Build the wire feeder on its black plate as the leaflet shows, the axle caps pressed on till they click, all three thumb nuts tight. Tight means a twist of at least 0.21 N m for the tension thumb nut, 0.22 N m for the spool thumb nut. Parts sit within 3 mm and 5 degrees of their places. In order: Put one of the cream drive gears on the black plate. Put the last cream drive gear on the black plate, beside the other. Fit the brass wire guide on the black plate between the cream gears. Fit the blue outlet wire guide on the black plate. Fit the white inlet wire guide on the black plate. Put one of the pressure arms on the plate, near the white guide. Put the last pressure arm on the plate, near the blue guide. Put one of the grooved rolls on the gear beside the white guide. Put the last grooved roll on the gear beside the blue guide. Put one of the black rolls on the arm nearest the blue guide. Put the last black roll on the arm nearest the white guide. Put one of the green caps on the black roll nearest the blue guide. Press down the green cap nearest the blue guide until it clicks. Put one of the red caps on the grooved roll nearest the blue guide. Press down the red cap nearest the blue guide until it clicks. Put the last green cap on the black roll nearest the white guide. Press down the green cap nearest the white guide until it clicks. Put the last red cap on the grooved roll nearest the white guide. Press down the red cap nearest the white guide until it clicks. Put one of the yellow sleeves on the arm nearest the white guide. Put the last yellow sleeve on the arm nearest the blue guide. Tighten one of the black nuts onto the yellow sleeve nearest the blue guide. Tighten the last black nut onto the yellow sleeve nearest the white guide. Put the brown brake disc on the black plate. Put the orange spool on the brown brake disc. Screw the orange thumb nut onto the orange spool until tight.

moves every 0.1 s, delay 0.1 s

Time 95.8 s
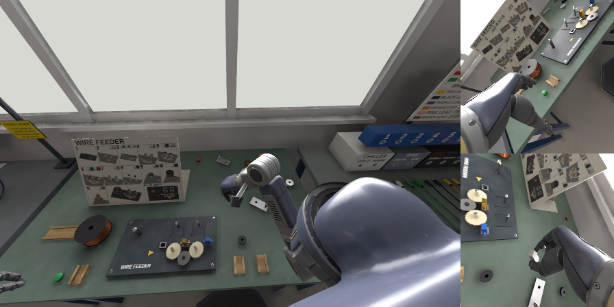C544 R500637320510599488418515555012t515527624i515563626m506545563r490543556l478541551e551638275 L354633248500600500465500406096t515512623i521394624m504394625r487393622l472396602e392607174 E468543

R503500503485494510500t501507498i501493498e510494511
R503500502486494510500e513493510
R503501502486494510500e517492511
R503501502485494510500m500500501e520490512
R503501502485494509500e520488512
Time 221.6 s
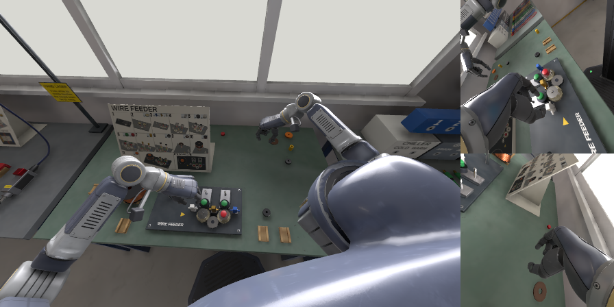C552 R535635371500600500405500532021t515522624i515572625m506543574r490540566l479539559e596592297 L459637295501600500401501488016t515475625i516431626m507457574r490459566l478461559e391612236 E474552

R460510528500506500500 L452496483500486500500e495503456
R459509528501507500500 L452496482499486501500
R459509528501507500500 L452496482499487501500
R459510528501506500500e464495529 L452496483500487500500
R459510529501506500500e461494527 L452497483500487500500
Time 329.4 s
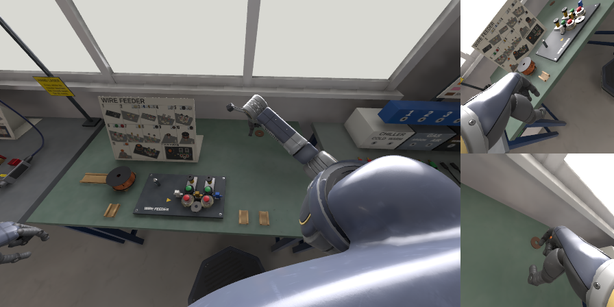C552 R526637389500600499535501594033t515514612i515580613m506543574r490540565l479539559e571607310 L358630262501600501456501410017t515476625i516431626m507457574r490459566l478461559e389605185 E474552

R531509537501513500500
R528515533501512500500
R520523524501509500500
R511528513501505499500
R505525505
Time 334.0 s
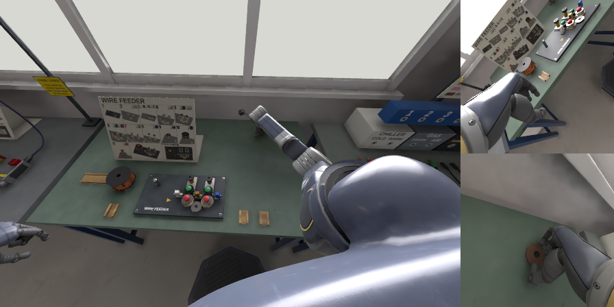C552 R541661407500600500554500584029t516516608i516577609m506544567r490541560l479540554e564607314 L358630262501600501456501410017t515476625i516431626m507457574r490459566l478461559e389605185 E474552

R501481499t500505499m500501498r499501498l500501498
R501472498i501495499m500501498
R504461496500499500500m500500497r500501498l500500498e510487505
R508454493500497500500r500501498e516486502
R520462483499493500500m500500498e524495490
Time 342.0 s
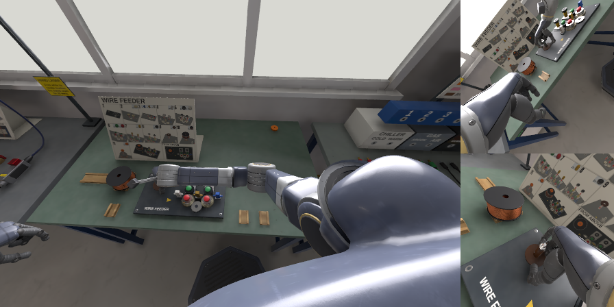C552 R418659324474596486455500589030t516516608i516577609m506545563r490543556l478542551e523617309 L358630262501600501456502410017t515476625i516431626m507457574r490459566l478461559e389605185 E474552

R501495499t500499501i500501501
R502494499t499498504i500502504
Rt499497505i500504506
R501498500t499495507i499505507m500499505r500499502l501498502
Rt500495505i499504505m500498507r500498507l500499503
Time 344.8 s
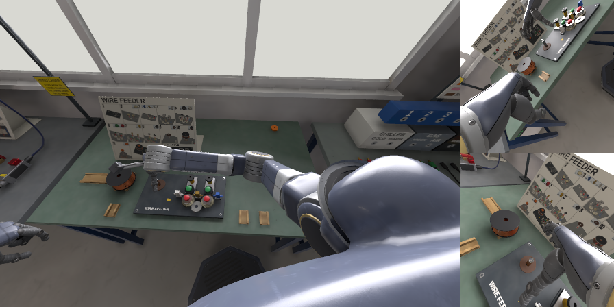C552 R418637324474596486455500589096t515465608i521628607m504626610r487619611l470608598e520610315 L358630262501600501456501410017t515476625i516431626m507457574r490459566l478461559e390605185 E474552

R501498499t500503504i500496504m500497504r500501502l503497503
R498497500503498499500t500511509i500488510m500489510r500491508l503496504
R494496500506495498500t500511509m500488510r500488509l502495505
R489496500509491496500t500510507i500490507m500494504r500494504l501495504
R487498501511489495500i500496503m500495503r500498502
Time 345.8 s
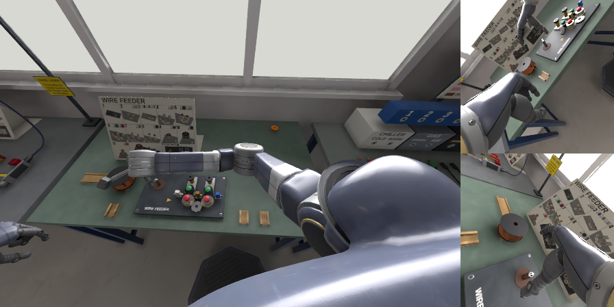C552 R409636325487599508433486572096t515475615i521616617m504616619r488617616l473610598e511601317 L358630262501600501456501410017t515476625i516431626m507457574r490459566l478461559e390605185 E474552

R486500500512488495500t500500501i500499501m500499501
R487499501512489495500t500501500i500499500m500499500
R487500500512489495500t500504502i500497502m500499501
R486500500512488495500t500501501i500501500
R487500500512488495500t500503502i500499501m500499501
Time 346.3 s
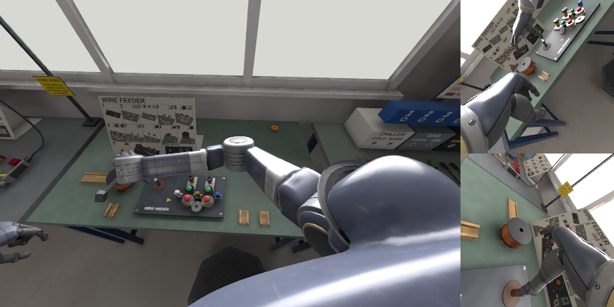C552 R400636327494596528416480551096t515478618i521615618m504616619r488617616l473610598e503595317 L358630262501600501456501410017t515476625i516431626m507457574r490459566l478461559e390605185 E474552

R487500500512488495500t500498499i500501500m500499500
R487500500512488495500t500499499i500499500m500500499
R487500500511489495500m500501500
R487500500511489495500m500501500
R487501500512488495500e488490495
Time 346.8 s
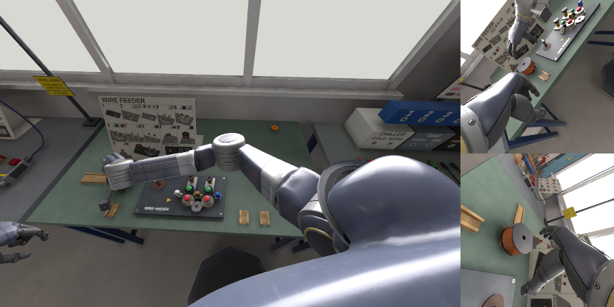C552 R393636328495588546406480528096t515479618i521615619m504615619r488617616l473610598e497591315 L358630262501600501456501410017t515476625i516431626m507457574r490459566l478461559e390605185 E474552

R487500500512488495500
R487500500512488495500
R488501501512488495500
R488500501512488495500
R488500501511489495500
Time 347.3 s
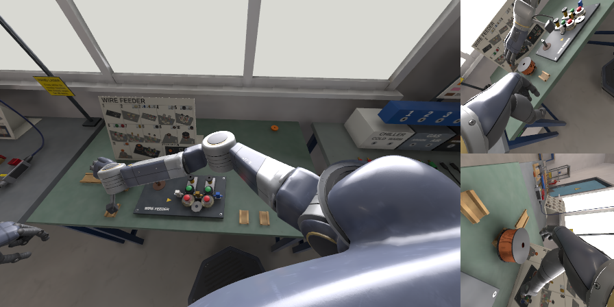C552 R385637329492577564401488502096t515479618i521615618m504616620r488617616l473610598e491587312 L358630262501600501456501410017t515476625i516431626m507457574r490459566l478461559e390605185 E474552

R489502500510490496500
R491503500509491497500
R495505500506494497500
R498506500504496498500
R500504500
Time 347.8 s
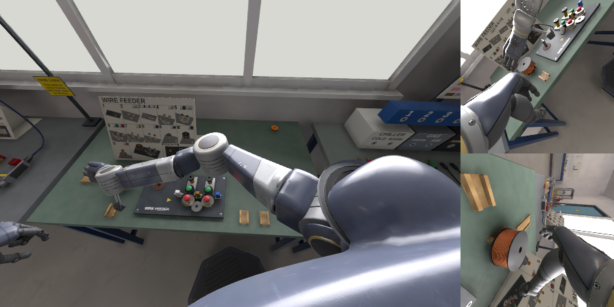C552 R378638330485563576402499481096t515479618i521615618m504616620r488617616l473610598e486585308 L358630262501600501456501410017t515476625i516431626m507457574r490459566l478461559e390605185 E474552

hold
hold
R502509499
R502520498
R502525498
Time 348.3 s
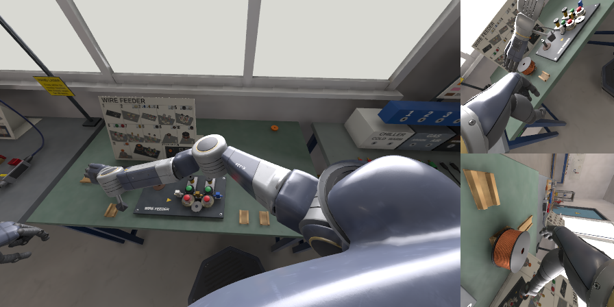C552 R377641330484562576402500479096t515479618i521615618m504616620r488617616l473610598e486587307 L358630262501600501456501410017t515476625i516431626m507457574r490459566l478461559e390605185 E474552

R502524499
R502520499
R502515499t500504503i500498502m500495503r500494503l499492505
R502509499t500505503i500497502l499491506
R502504499i500496503m500495503r500494503
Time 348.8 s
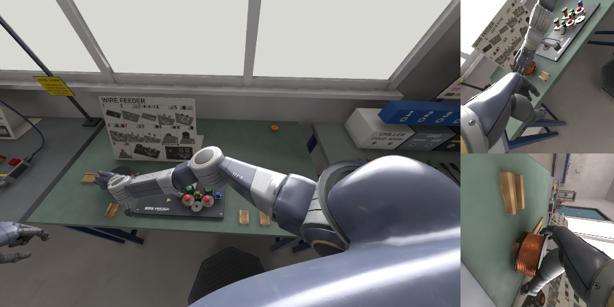C552 R377653330484562576402500480096t515479618i521615619m504615620r488615617l473608600e484592302 L358630262501600501456501410017t515476625i516431626m507457574r490459566l478461559e390605185 E474552

Rt500506503i500495503m500495503r500495503l500495503
Rt501500500i500495503m500495503r500496502l500496502
Rt501499499i500494503m500495502r499495502l500496502
Ri500494503m500494501r499495501l500497501
Ri500497501m500495500r500494500l500497501
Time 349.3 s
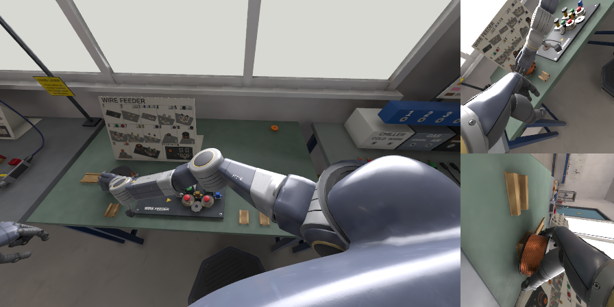C552 R377654330484562576402500479096t515484621i521608623m504607625r488607621l472597606e484593301 L358630262501600501456501410017t515476625i516431626m507457574r490459566l478461559e390605185 E474552

R502499500i500501500m500495500
Rm500495500r500496500l500493502
Rt500499500m500495500r500495500l500489502
Rm500495500r500495500
Rm500495500r500495500l500493500
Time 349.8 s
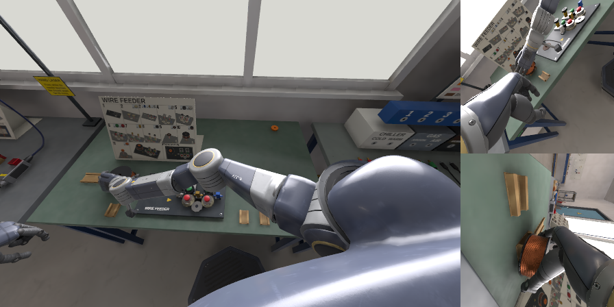C552 R377655330484562576402500479096t515482620i521606624m504599625r488600622l472590608e484593301 L358630262501600501456502410017t515476625i516431626m507457574r490459566l478461559e390605185 E474552

Rt500507502i500496501m500499500r500499500l500512497
Rt500519505i499489503m500496500r500498500l500515497
Rt500530505i499484504m500492500r500497501
Rt500529503i499484503m500492500
R503497501t500528503i499480503m500485499r500495501l500498501e498496501
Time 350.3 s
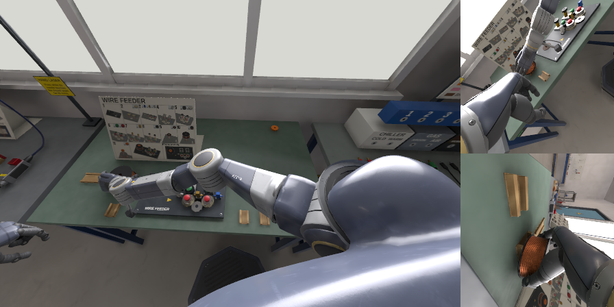C552 R377655330484562576402500479091t516492623i521601626m504595625r487596622l472597606e484593301 L358630262501600501456502410017t515476625i516431626m507457574r490459566l478461559e390605185 E474552

R502488501t500533504i499475501m500483499l500492503
R502475500m500484499
R505460498500499501500t497536504i499480500m500486499
R512450495500498501500t494535503i500483500m500484498r501497500
R526458494501496500500e525484532
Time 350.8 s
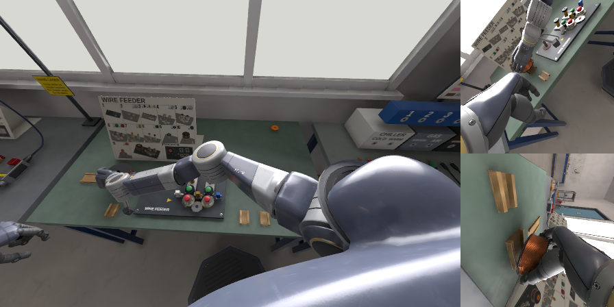C552 R379646330483563576402499479088t520493624i521596626m505595626r487596622l472590609e488589306 L359630262501600501456501410017t515476625i516431626m507457574r490459566l478461559e391605184 E474552

R538471493501493500500t492532502i500480501m499480498e534489534
R546486493500492500500e541497531
R548494493500492500500e545501526
R549498492500492499500t493530502r501493501e545503521
R547498492500491500500e545502517
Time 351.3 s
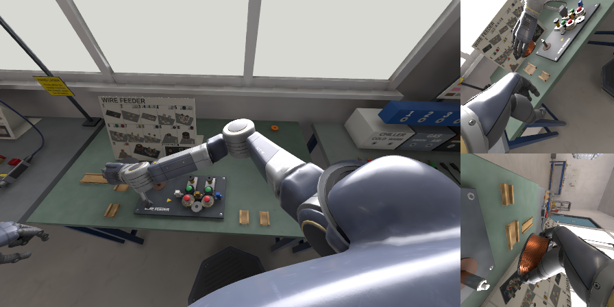C552 R398634327474562574406499467088t518494625i522597625m505597626r487598622l472590609e508585324 L358630262501600501456501410017t515476625i516431626m507457574r490459566l478461559e390605185 E474552

R541500492500492500500e540501512
R533502493500494500500e531501507
R522505494500496500500t492530502e520502503
R512506496
R505503497
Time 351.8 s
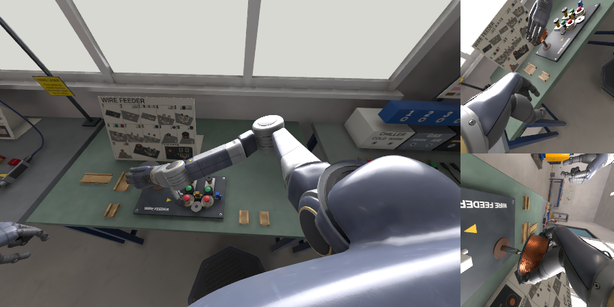C552 R417637324465562570410500455088t517494625i522597625m505597626r488598622l472590609e528587329 L358630261501600501456501410017t515476625i516431626m507457574r490459566l478461559e389605185 E474552

hold
hold
hold
R503497499502500501500t493529502
R503498499507500502500
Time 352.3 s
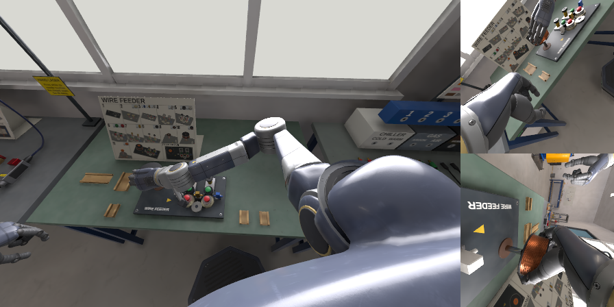C552 R418638323465562570411500455088t516494625i522597625m505597626r488598622l472590609e530589329 L358630261501600501456501410017t515476625i516431626m507457574r490459566l478461559e390605185 E474552

R503500498508500503500
R502501497
R502502499
R502502499
R502502498t493528502
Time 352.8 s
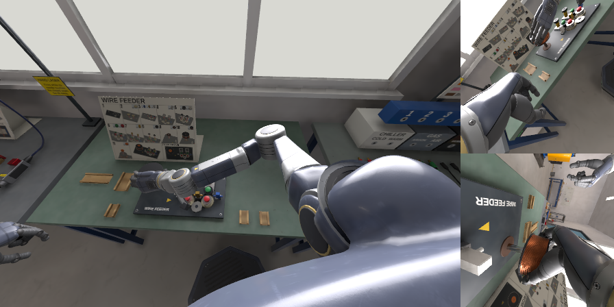C552 R418640324463555575411501455088t516494624i522597625m505596626r488598622l472590609e531594327 L358630261501600501456501410017t515476625i516431626m507457574r490459566l478461559e390605185 E474552

R502502498
R502502499
R502502499
R502503499
R502503499
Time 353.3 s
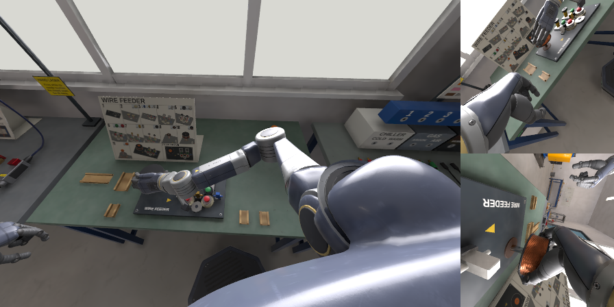C552 R418643323463555575411501455088t515494624i522596625m505596626r488598622l472590609e531596326 L358630262501600501456501410017t515476625i516431626m507457574r490459566l478461559e390605185 E474552

R502502499t495528503m499480499
R502502499
R502503499
R502502499
R502502499
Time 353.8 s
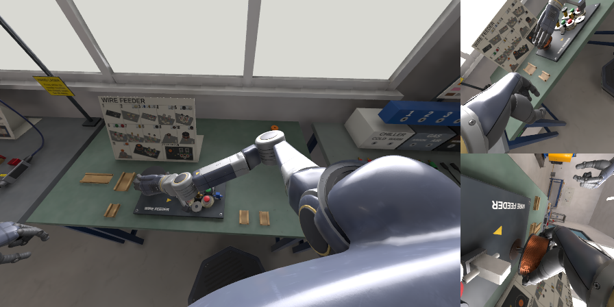C552 R418646323463555575411501455089t515492624i522596625m505596626r488598622l472590609e531598325 L358630262501600501456501410017t515476625i516431626m507457574r490459566l478461559e390605185 E474552

R502502499
R502502499
R502502499t496529503i500482501
R502503499
R502503499
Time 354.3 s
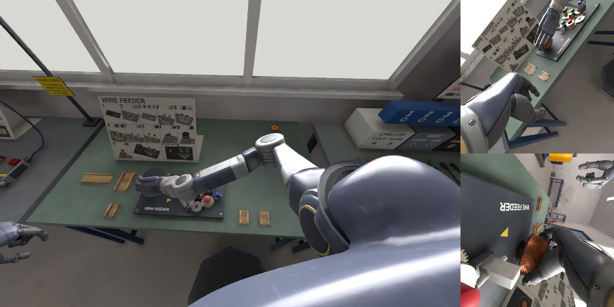C552 R418649323463555575411501455089t516492624i522596625m505596626r488598622l472590609e532600324 L358630262501600501456501410017t515476625i516431626m507457574r490459566l478461559e390605185 E474552

R502502499
R502502499
R502502499
R502502499
R502502499
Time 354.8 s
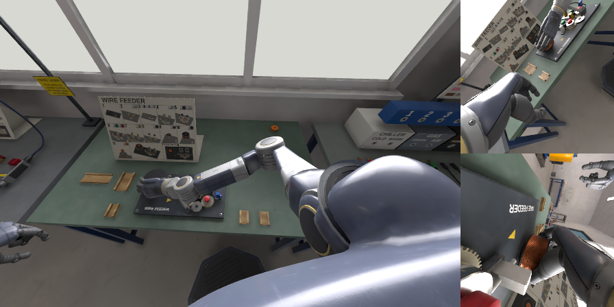C552 R418651323463555575411501455089t516493624i522596625m505596626r488598622l472590609e532602322 L358630262501600501456501410017t515476625i516431626m507457574r490459566l478461559e390605185 E474552

R502502499
R502501499
hold
Rt497528503m498480499
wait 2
R502497499
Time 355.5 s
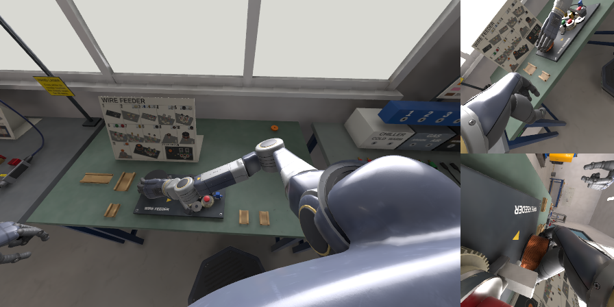C552 R418653324463555575411501455089t515493624i522596625m504596626r488598622l472590609e532604322 L358630262501600501456502410017t515476625i516431626m507457574r490459566l478461559e390605185 E474552

hold
hold
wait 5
R502499499t498520503i500487502m499486500r501495501
Rt499506501i500496500m500496500r500499500
Rt500499499i500501500m500501500r500501500l500501500
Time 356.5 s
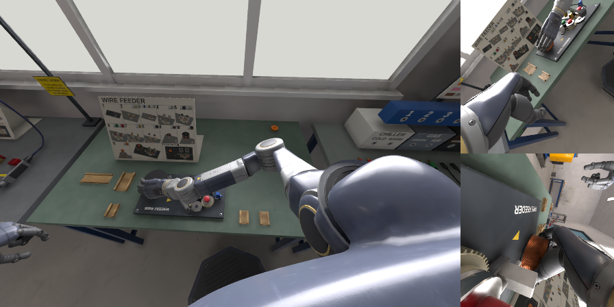C552 R418653323463555575411501455089t516493624i522597625m504596626r488598622l472590609e532604322 L358630262501600501456501410017t515476625i516431626m507457574r490459566l478461559e390605185 E474552

Rt500498499i500502500m500502500r500502500l500502499
Rt500496498i500503500m500503500r500503500l500503499
Rt500495498i500505500m500505500r500505500l500504498
Rt499489495i500517493m500515495r500515494l500514493
Rt499488494i499515493m499514494r500514494l499522488
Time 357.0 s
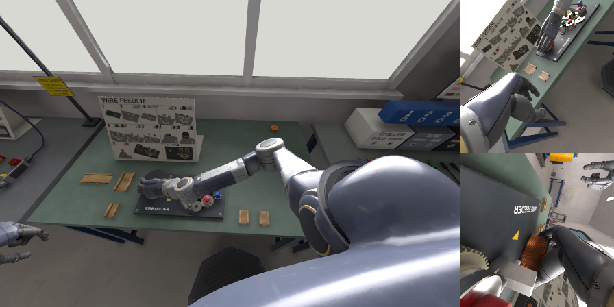C552 R418653324463555575411501455096t516488622i522604625m505602626r488603622l472592608e532604322 L358630262501600501456501410017t515476625i516431626m507457574r490459566l478461559e389605185 E474552

Rt499492497i499509495m499511495l499520488
Rt500498499i500504497
Ri500503497m500502499
Ri500503497
Rt500499499i500503497
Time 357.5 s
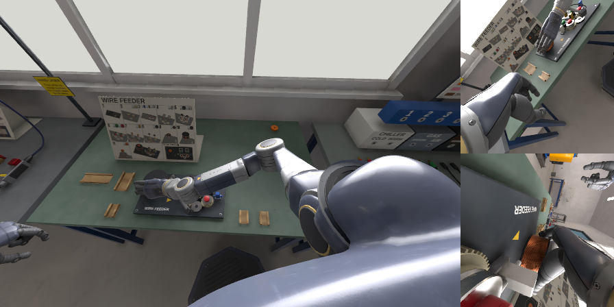C552 R418653323463555575411501455096t515479618i521612622m504615620r487616616l472613596e532604322 L358630262501600501456502410017t515476625i516431626m507457574r490459566l478461559e389605185 E474552

Ri500504497
Ri501504497
Ri501504497
Ri500504497
Ri500504497
Ri500504497
Ri500504497
Ri500504497
Ri500504497
Ri501504497
Ri501503497
Ri500503497
Ri500503497
Ri500504497
Ri500504497
Ri500504497
Ri500504497
Ri501504497
Ri501504497
Ri501504497
Ri500504497
Ri500504497
Ri500504497
Ri500504497
Ri500504497
Ri500504497
Ri500504497
Ri500504497
Ri500504497
Ri501504497
Ri501504497
Ri500504497
Ri500504497
Ri500503497
Ri500503497
Ri500504497
Ri500504497
Ri501504497
Ri501504497
Ri501504497
Ri500504497
Ri500504497
R501497500i500504497
R501487500i500504497
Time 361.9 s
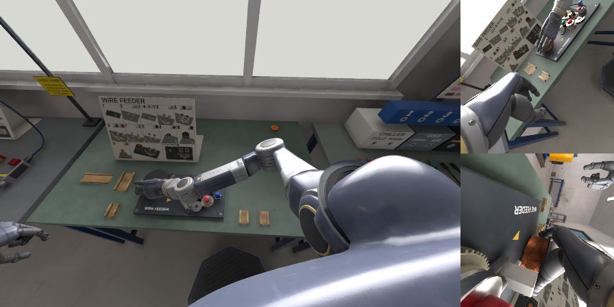C552 R418653323463555575411501455096t515478617i521612622m504616620r487616616l472613596e532604322 L358630262501600501456501410017t515476625i516431626m507457574r490459566l478461559e389605185 E474552

R501476500i500504497
R501470500i500504497
R501470500i500504497
R501476499i500503497
R501484499i500503497
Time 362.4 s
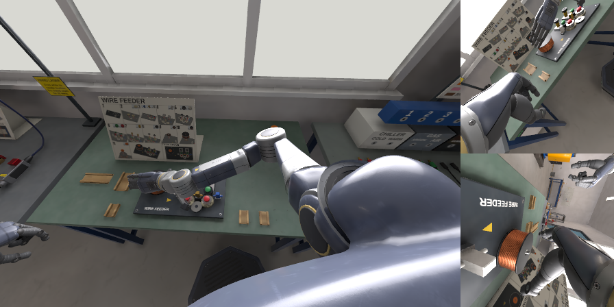C552 R418640324463555575411501455096t515478617i521612622m504616620r487616616l472613596e531596326 L358630262501600501456501410017t515476625i516431626m507457574r490459566l478461559e389605185 E474552

R501492499i501504497
Ri501504497
Ri501504497
Ri500504497
Ri500504497
Rt500501501i500502498r500498501
Rt501504503i502499500m501497502r499479502l501490506
Rt501507505i502496502m502494504r501438487l503459510
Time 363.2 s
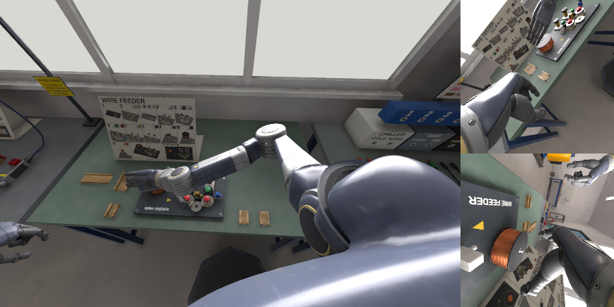C552 R418637323463555575411501455096t515479618i521611622m504616620r487614617l472612596e531593327 L358630262501600501456501410017t515476625i516431626m507457574r490459566l478461559e389605185 E474552

Rt500509505i502496502m502492505r502432463l506432489
Rm501493503r503453450l506439460
Ri501499500r501483466l502470454
Rt499501500r501497487
Rr500499494
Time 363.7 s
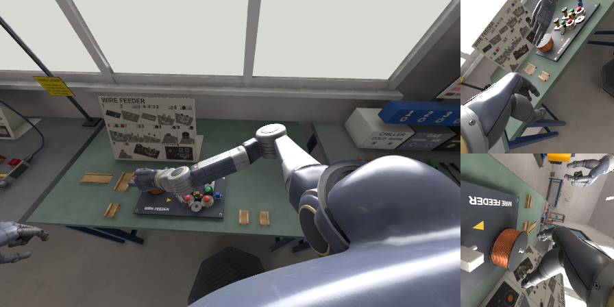C552 R418637323463555575411501455096t516488623i523605624m506606625r490540571l478538564e531593327 L358630262501600501456501410017t515476625i516431626m507457574r490459566l478461559e389605185 E474552

R504499501t500504501i500492501m500494500e501496502
R513499505499504502500t500513501i500484501m500487500l501500499e510503500
R523499510497509504500t500517501i500485501m500487500
R532499514495513506500i500487500m501487500
R538498517494516507500t500512500i500494500m501487500
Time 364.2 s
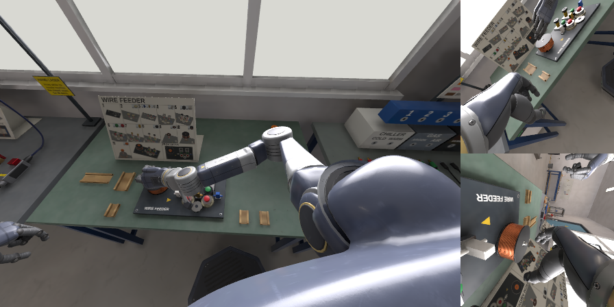C552 R424637326467556576408497461079t515500624i524591625m506595625r490540566l479539560e536595327 L358630262501600501456502410017t515476625i516431626m507457574r490459566l478461559e390605185 E474552

R540499517494516506500i500495500m500489500
R540499517495516506500t500507500i500495500m500495500e534516484
R539499518495517507500i500498500e532514482
R539499518494517507500t500510500i500495500m500497500r500501498l500500498
R540499518494516506500t500503500i500498500m500498500r500500499l500500499
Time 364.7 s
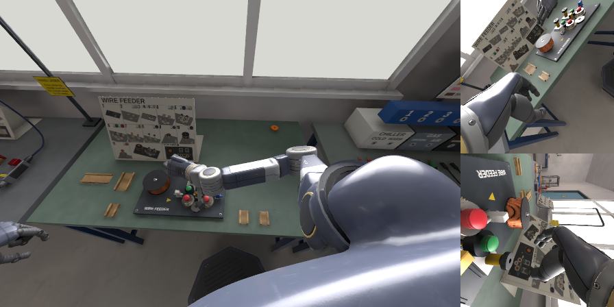C552 R447637337484562577402480495054t515513624i524582625m506582625r490540566l479539560e556607318 L358630262501600501456502410017t515476625i516431626m507457574r490459566l478461559e389605185 E474552

R540499518494516506500t500508499i500494499m500494499r500500498l500500498
R540499518494517507500t500495500i500501500m500501500r500500501l500500501
R540499518494517507500e524506479
R540500518494516506500m500503501
R540499519494516506500
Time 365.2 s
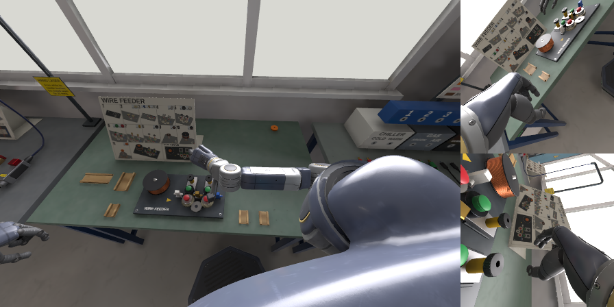C552 R470637347499570572409469529052t515514624i524580625m506581625r490540566l478539559e572612305 L358630262501600501456502410017t515476625i516431626m507457574r490459566l478461559e389605185 E474552

R540499519494517506500
R540499518494517506500
R540499518494516507500
R540499519494516507500e514499484
R540499519494516506500e512498487
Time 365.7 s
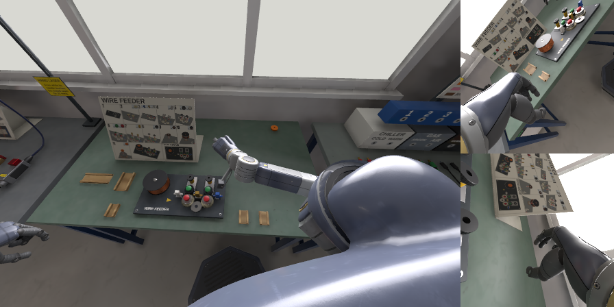C552 R490637356509578562425464556053t515513624i524581625m506581625r490540566l478539559e582614293 L358630262501600501456502410017t515476625i516431626m507457574r490459566l478461559e389605185 E474552

R541498519495516506500e510499487
R541498519495517506500e508500488
R540499519494517506500e506500491
R540499519494516507500e505499492
R541499519494516507500e505498494
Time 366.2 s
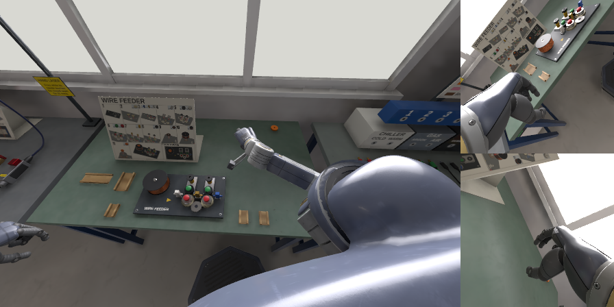C552 R515637367517586547455464582053t515513624i524581625m506581625r490540566l478539559e587613286 L358630262501600501456501410017t515476625i516431626m507457574r490459566l478461559e389605185 E474552

R541499518494516507500e504497497
R541499518494516506500e503497499
R541499519494516506500e502497502
R541499519494517507500e502496504
R541499519494517507500e502495506
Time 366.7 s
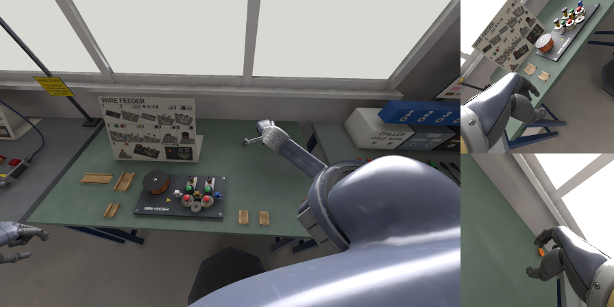C552 R535637376518593533484470594053t515513624i524581625m506581625r490540566l478539559e590611284 L358630262501600501456501410017t515476625i516431626m507457574r490459566l478461559e389605185 E474552

R541498519495516506500e502494508
R541499518495516506500e502493509
R541499518494516506500e501491511
R540499519494516506500e500490514
R540499520495516506500e500488517
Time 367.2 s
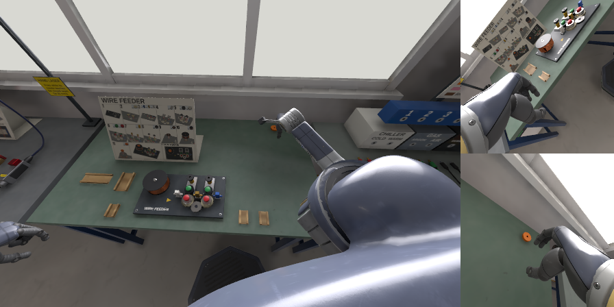C552 R560637387512598515521483596053t515513624i524581625m506581625r490540566l478539559e591608288 L358630262501600501456501410017t515476625i516431626m507457574r490459566l478461559e389605185 E474552

R537499522495516507500e499486520
R533499525494516507500
R522499532494516506500
R507500538496514505500
R484502538498508502500
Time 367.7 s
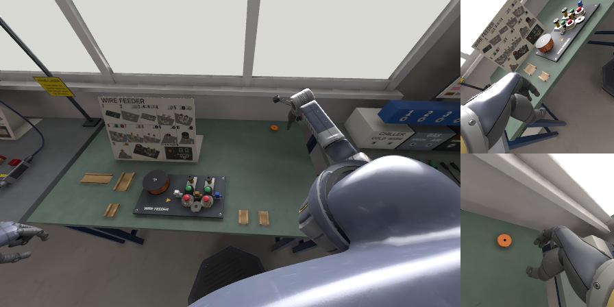C552 R576637402501600501551498586053t515513624i524581625m506581625r490540566l478539559e588599302 L358630262501600501456501410017t515476625i516431626m507457574r490459566l478461559e389605185 E474552

R469506533
R470515524e473493524
R480524515
R490523507
R497517501
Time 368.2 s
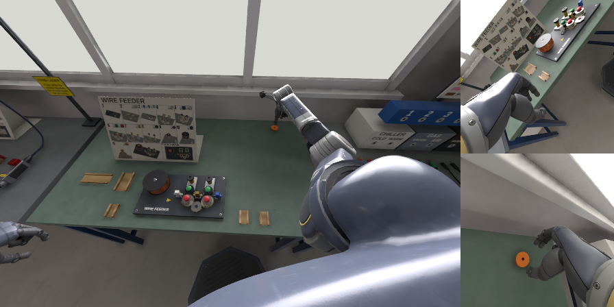C552 R564645416500600499555500584053t515513624i524581625m506581625r490540566l478539559e574594318 L358630262501600501456501410017t515476625i516431626m507457574r490459566l478461559e389605185 E474552

R500509499
hold
hold
hold
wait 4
R500510498500500501500
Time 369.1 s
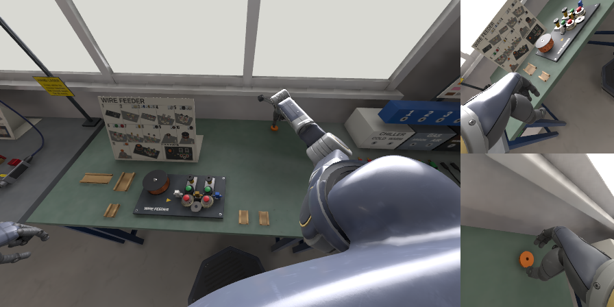C552 R564648417501600500554499584053t515513624i524581625m506581625r490540566l478539559e572595318 L358630262501600501456501410017t515476625i516431626m507457574r490459566l478461559e389605185 E474552

R500521498
R500522498
R500516498t500505500i500496500m500496500
R500510499t500513500i500488500m500488500
R500505499i500488500m500488500
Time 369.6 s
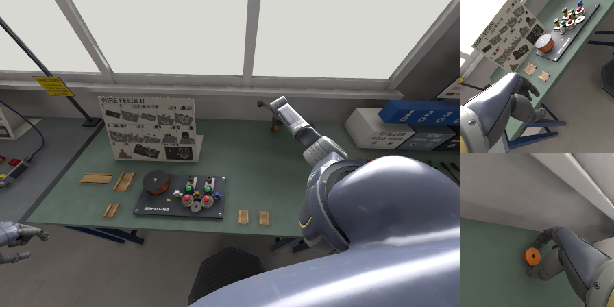C552 R564657416500600500554500584052t515513624i524580625m506580625r490540566l478539559e570598317 L358630262501600501456501410017t515476625i516431626m507457574r490459566l478461559e389605185 E474552

Rt500502500i500499500m500499500
Rt501507498i500498499m500499498r500500499l501500499
Rt501516496i499494498m500495497r500500497l501500497
Rt502520495i499490498m499491497
Ri499490498r500500497
